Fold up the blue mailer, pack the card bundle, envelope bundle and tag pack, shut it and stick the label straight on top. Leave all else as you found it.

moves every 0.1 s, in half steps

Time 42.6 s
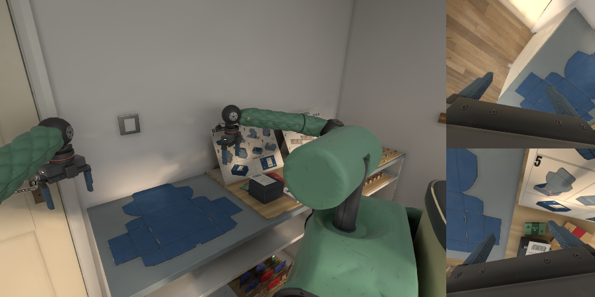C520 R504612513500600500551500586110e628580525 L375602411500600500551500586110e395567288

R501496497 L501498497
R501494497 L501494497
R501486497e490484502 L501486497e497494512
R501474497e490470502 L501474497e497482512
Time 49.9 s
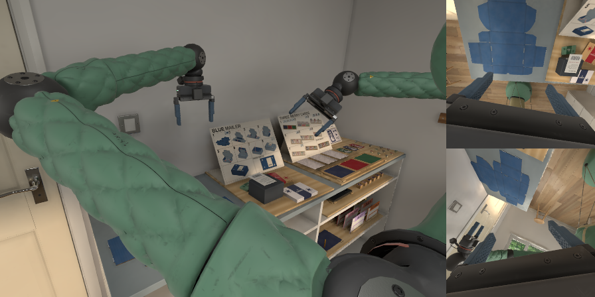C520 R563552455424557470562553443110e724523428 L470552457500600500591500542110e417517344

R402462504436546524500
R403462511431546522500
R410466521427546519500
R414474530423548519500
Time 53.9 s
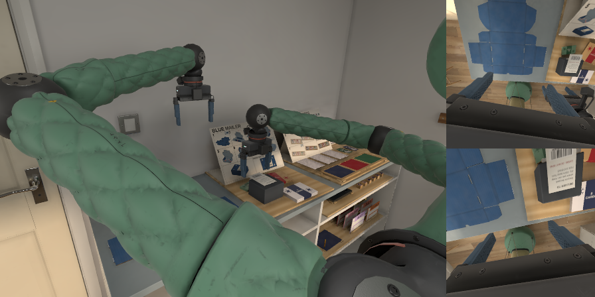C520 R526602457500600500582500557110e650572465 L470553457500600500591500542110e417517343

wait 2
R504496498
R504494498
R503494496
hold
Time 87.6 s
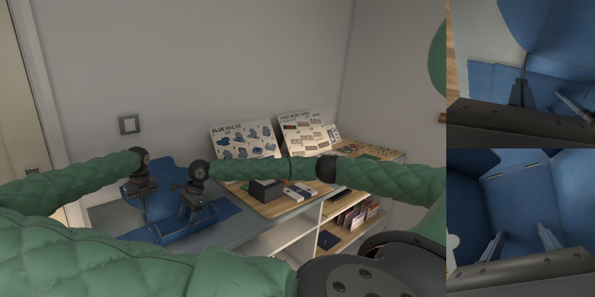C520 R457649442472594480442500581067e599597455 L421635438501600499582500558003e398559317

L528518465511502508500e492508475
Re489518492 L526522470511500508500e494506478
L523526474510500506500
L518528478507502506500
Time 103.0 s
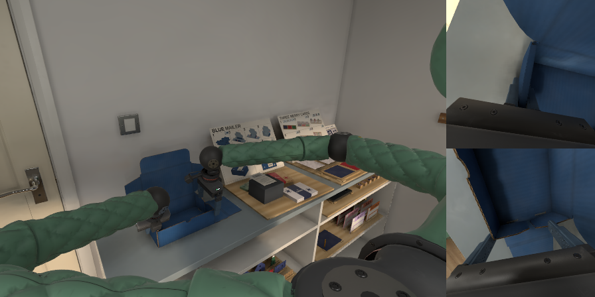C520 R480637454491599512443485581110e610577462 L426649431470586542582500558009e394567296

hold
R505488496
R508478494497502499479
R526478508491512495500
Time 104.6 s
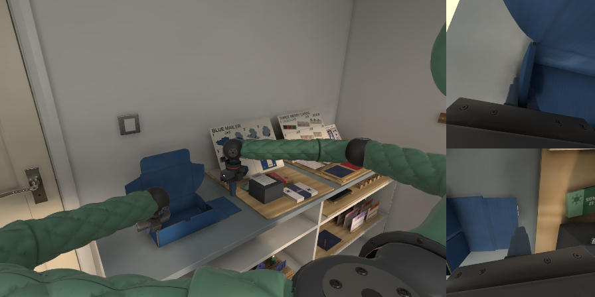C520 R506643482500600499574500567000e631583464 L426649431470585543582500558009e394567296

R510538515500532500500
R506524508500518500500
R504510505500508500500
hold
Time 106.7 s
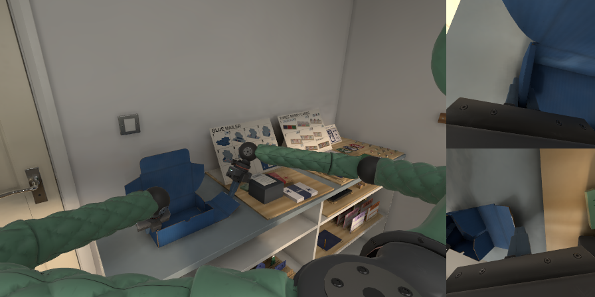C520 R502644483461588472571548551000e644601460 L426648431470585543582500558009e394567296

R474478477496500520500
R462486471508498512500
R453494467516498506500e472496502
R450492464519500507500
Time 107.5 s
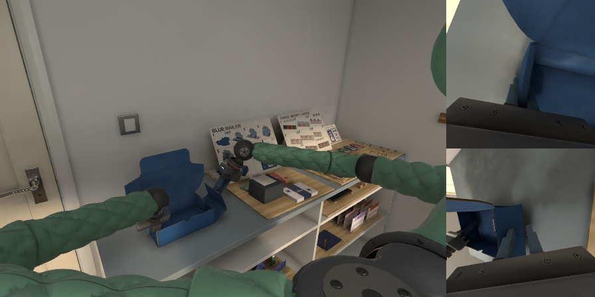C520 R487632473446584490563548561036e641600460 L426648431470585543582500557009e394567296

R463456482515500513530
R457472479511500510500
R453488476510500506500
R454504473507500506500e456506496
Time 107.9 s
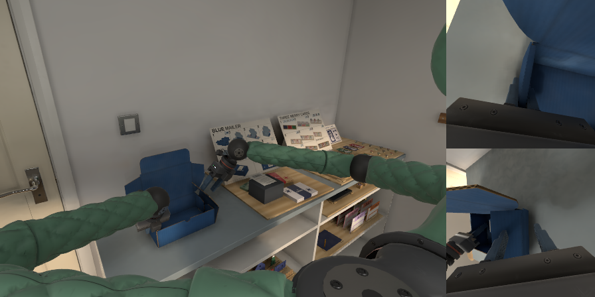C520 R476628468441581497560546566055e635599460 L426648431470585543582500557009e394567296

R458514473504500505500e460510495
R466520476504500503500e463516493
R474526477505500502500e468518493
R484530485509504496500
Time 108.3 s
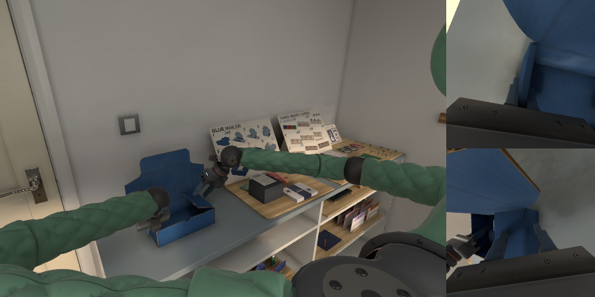C520 R469633463440580501559545567055e629601459 L426648431470585543582500558009e394567296

R491530491515508489497
R495532494521512483500
R500536496525514479491
R504534498528516480500
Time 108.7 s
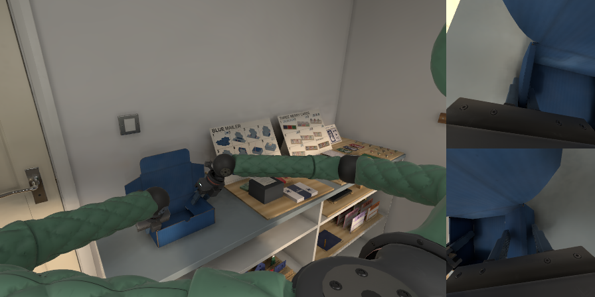C520 R468640462451585518570526567045e622599459 L426648431470585543582500558009e394567296

R507532501527516483492
R511526504525516484500
R508518503522514485484
R510504506519512489500e473484499
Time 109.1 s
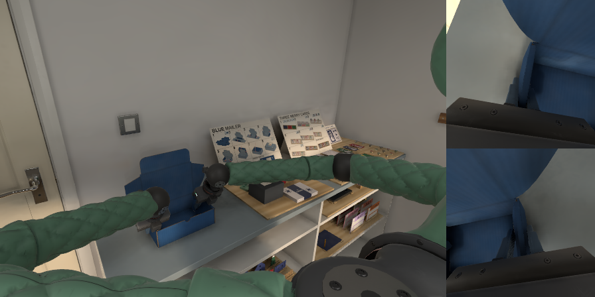C520 R470644463463585539579506561026e616597459 L426648431470585543582500558009e394567296

R512500506514508493483
R515496508508504494500
R514496511505502496490
R513494509503502496490
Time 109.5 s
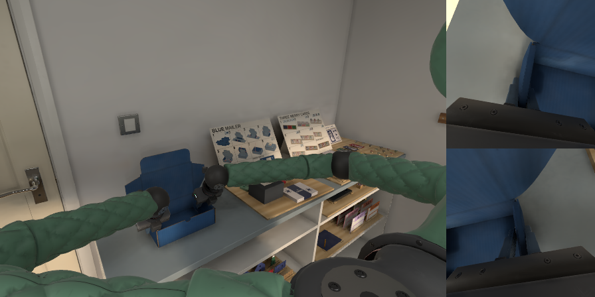C520 R471643464467583544581502558019e614594459 L426648431470585543582500557009e394567296

R510494506503500496490
R507496506503500496491
R504496505503500496493
R504498503502500499494
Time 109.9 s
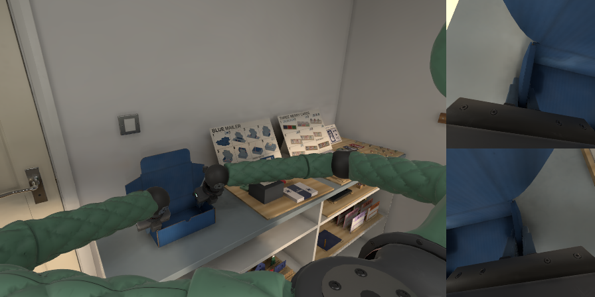C520 R472643464468584545582500558009e614594460 L426648432470585543582500557009e394567296

R503498501502498499495
R503498501500498500495
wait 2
R503504501500498500506 L498504501507500506515
R503510501 L500486500504500505519
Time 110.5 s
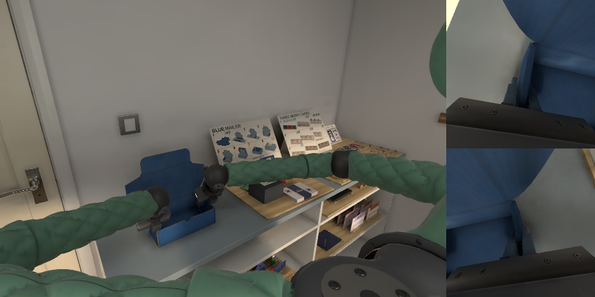C520 R472643465469584545581499558010e614594460 L426648431470585543582500557028e394567296

R503516501 L506456493500500500500
R503520501500498500506 L513426485493500494503e499470498
R504520498 L515406475484498490500
R504522498 L511400466480498485497
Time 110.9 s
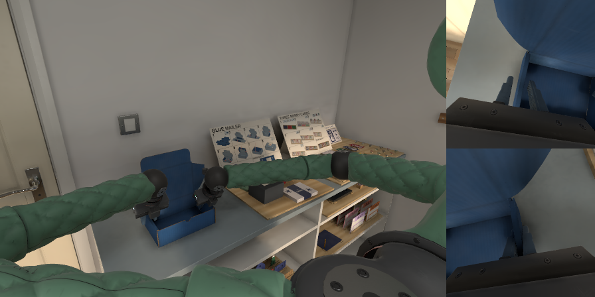C520 R472645465468583545581499558010e614595459 L428633428474590536581500558031e393562294

R504522498498500501500 L496416444476500483500
R502522499 L480436425471500481497
R502522499 L471450421471500481497
R502524499 L475464428475500481500e500488467
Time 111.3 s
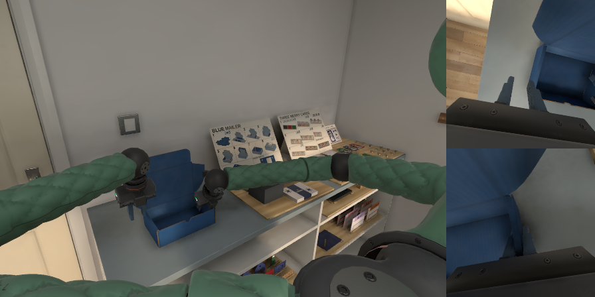C520 R472648464469584544581500558010e614596459 L423620413487598518581500558025e393557284

R503526501 L479472441480500485500e500490478
R503530501 L484478457484500490497e501492488
R503536501 L494488478490500494500
R501538502e497520495 L499494494496500497497
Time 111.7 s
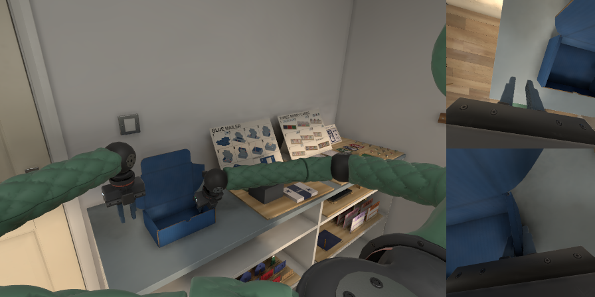C520 R472649464470586542582500558010e614597459 L420617405494599509581500558019e393554278

R500536504
L500500500498500501497
R500526504
R500518504 L501498502500500500497
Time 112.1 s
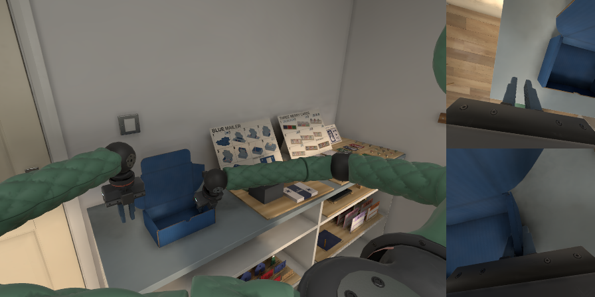C520 R472649464470586542582500558010e613596459 L420617405494599508581500558013e393554279

R500516504
L504494498500500500497
hold
L504496498500500500497
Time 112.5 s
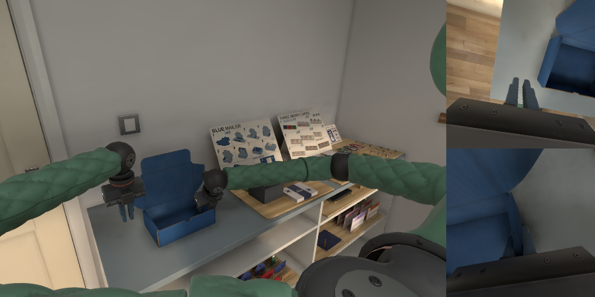C520 R472649464470586542582500558010e614596459 L420617405494599508581500558004e393554278

hold
R500512504507498506515 L502498499500500500497
R500498504
R503476501504500505519
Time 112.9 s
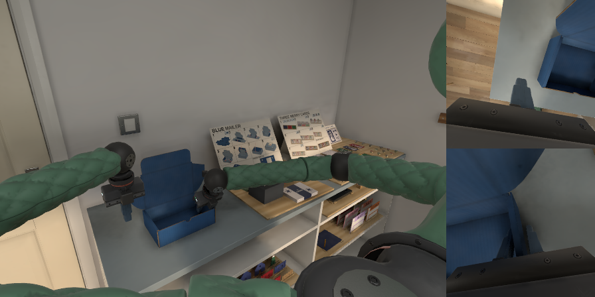C520 R472648464470585543581500558029e614596459 L420617405494599508581500558000e393554278

R509444491497500499500e494474505
R516414482489498492506e491456509
R520396477484498490500e486450509
R536402483485494487508e502454510
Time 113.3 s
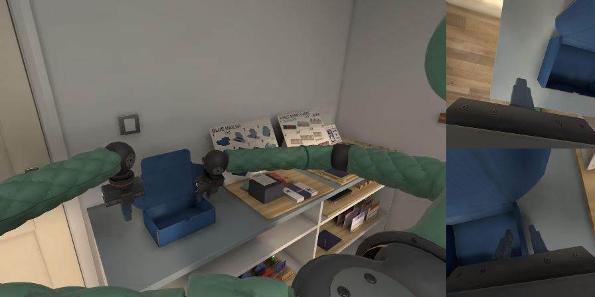C520 R475630461475590535581500559043e614587461 L420617405494599508581500558000e393554278

R572428503493476486500e547458515
R606452523498462486509e593464518
R624460532499456485500
R626458533501452484509 L504496500
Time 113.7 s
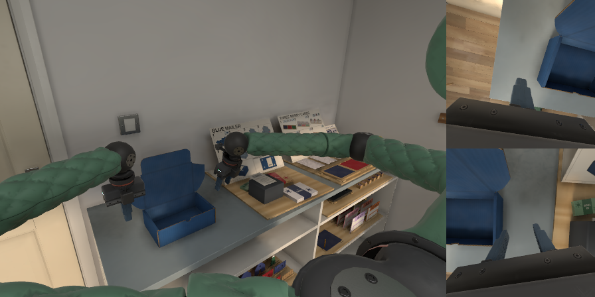C520 R497620466476593528561492579060e632578465 L420617405494599508581500558000e393554278

R626462531501452484500
R626466531501452484510e614472497
R625474536501452484500e611472492
R624484538501454484509e604482486
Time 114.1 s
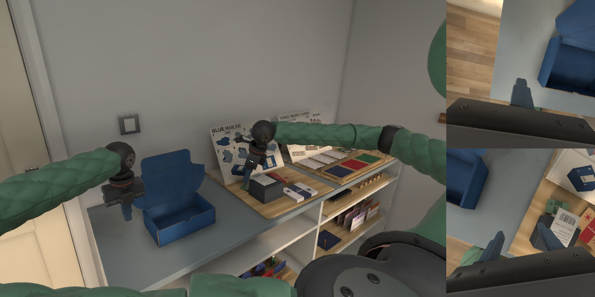C520 R523614473479595521528485595079e658571464 L420617405494599508581500558000e393554277

R627492539501454484500e601486481
R628496541502454486509e603486475
R625498540502454486500
R627500539503454483509
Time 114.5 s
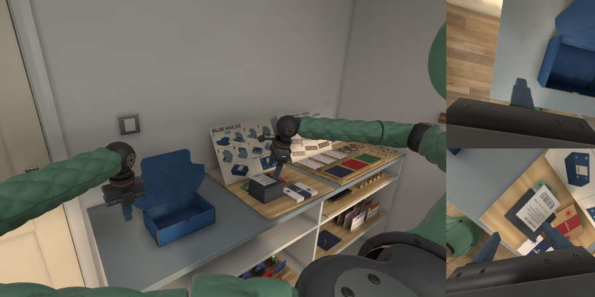C520 R551613482483597516492483598097e683568458 L420617405494599508581500558000e393555278

R624502538503454483500
R625510536501454484509e579496465
R626522531501454484500e581496461
R614538526502458486504e569502463 Le500500513
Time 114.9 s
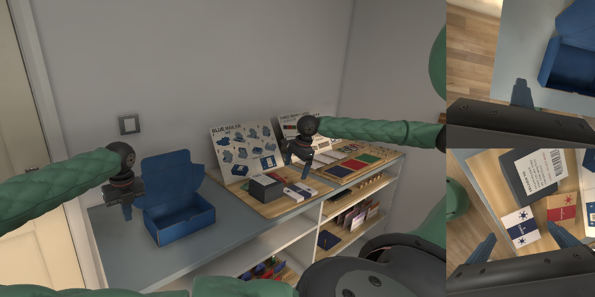C520 R577617489489599513457484589110e703566449 L420617405494599508581500558000e393555277

R585562520502468490500
R551572514501480493500
R526572508
R504544503
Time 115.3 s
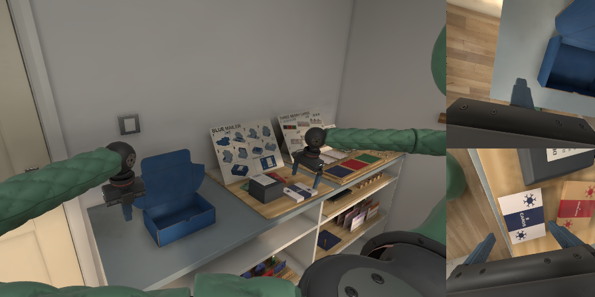C520 R587632492492599512446486583110e711570444 L420617405494599508581500558000e393554278

R499526498
R501508497
hold
hold
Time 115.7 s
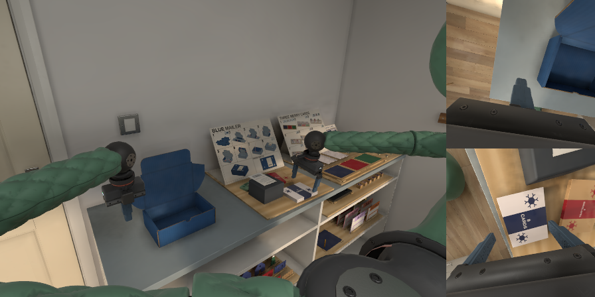C520 R587634492492599512446486583110e711571444 L420617405494599508581500558000e393554278

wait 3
R501498497
hold
R499498498
hold
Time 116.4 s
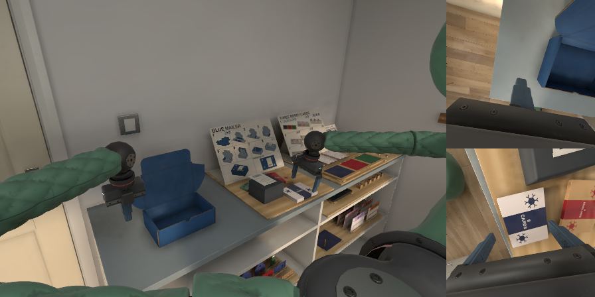C520 R586634492492599512446486583110e711571444 L420617405494599508581500558000e393554278

hold
hold
R495514504
R490532511
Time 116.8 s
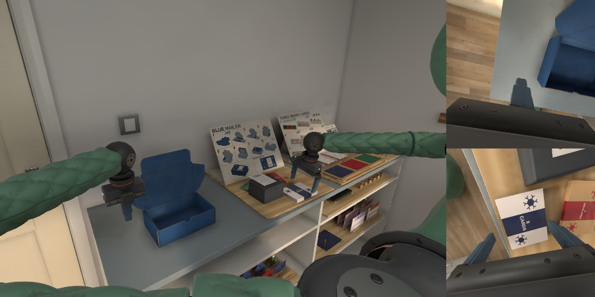C520 R585637493492599512446486583110e710572445 L420617405494599508581500558000e393554278

R490540511
R495536509
R498524505
R497514504e486502509
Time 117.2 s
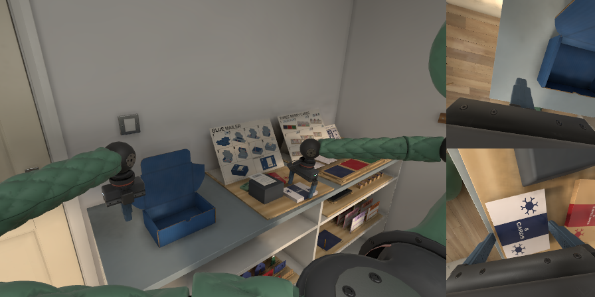C520 R584644495492599512446486583110e707575446 L420617405494599508581500558000e393554278

R495506509e481500511
R493502512
R494504510494500496500
R497508504487500491500
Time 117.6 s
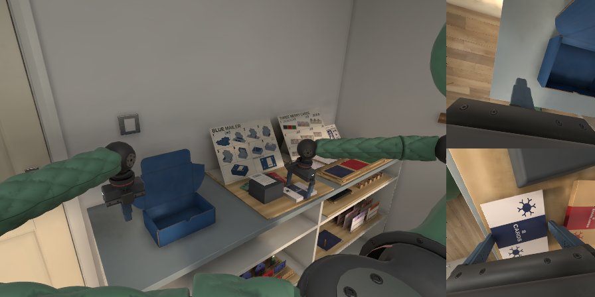C520 R582645497494599509446490583110e704575447 L420617405494599508581500558000e393554278

R501510502484500490500
R500508500484500490500
hold
hold
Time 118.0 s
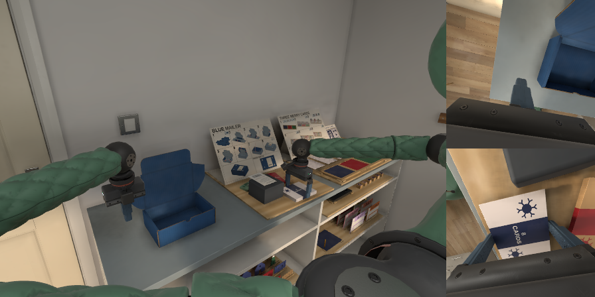C520 R582647497500600500446500584110e699576450 L420617406494599508581500558000e393554278

hold
R504498498500500500492
R502498499
hold
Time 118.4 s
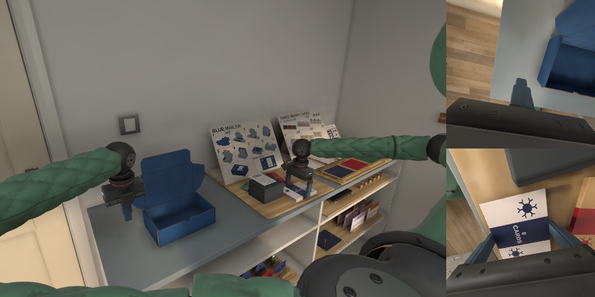C520 R582647497500600500446500584108e699576450 L420617405494599508581500558000e393554277

hold
hold
hold
R505468497
R510434498
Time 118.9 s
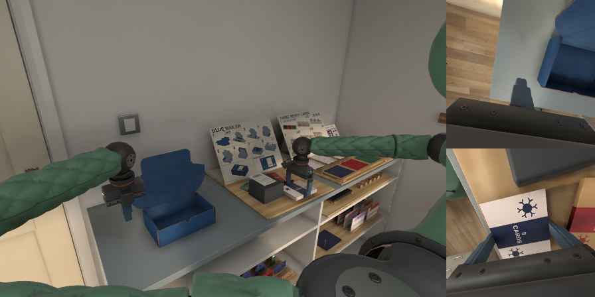C520 R583643497500600500446500584108e700575450 L420617405494599508581500558000e393554277

R512406497
R509394496e495464504
R490394487e482462513 Le499502516
R464408480e459472522
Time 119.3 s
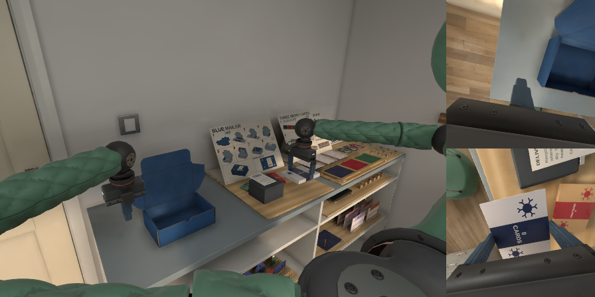C520 R582622495500600500445500584108e701567450 L420617405494599508581500558000e393554277

R431442471e434490534 Le499510516
R404468466500498500500e412494539
R396494459e406504540
R396494459e405500534 Le501502511
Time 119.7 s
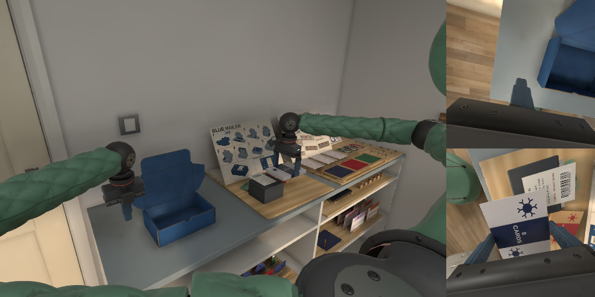C520 R562617488501600500445501583108e687564457 L420617406494599508581500558000e393555278

R398498458e398508533
R394490459501498502500e395502530
R395498457e395508526
R396496459e395508521
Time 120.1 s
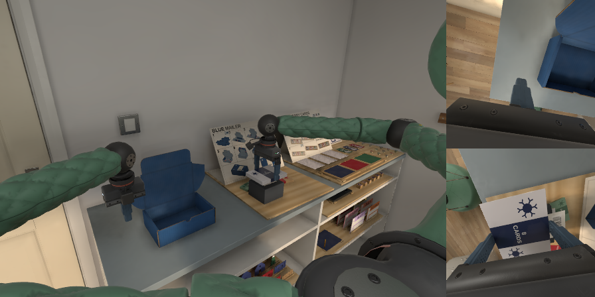C520 R538616479500600500444500583108e666565463 L420617405494599508581500558000e393554277

R400496461e395506517
R399498459500498500500e389506513
R399498459e391510508
R395498457501498502500e385508504 Le499504512
